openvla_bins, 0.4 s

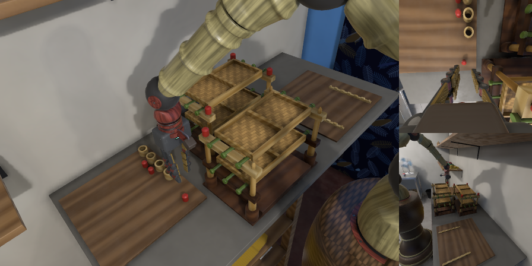R -56 110 879, 11 74 67, 74 -51 44, 32. Base. Camera 811, -10 -74 -67

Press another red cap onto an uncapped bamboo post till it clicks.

130 170 162 128 128 129 62 128 128 128
